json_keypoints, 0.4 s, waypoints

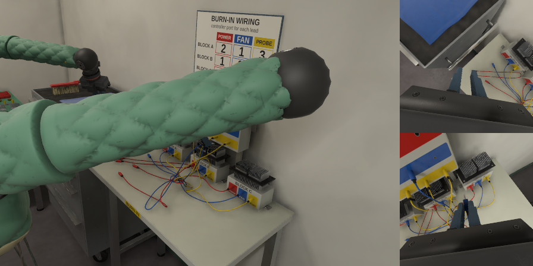R 741 -119 1045, 54 -17 -82, -29 -96 1, 10. L 590 406 1090, 35 25 -91, 57 -82 0, 21. Base. Camera 69 -782 1476, 64 66 -39, 74 -67 6
{"right": {"points": [676.3, -99.0, 1143.9, 745.7, -104.8, 1045.0, 736.9, -134.0, 1045.2]}, "left": {"points": [548.8, 376.6, 1198.5, 602.0, 389.5, 1089.8, 578.6, 422.7, 1089.9]}, "base": [0.0, 0.0, 0.000]}

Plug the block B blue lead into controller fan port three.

{"right": {"points": [747.4, -100.3, 1160.5, 815.8, -90.8, 1061.9, 815.7, -110.8, 1061.9]}, "left": {"points": [549.0, 376.9, 1198.2, 602.1, 389.9, 1089.5, 578.8, 423.0, 1089.7]}}
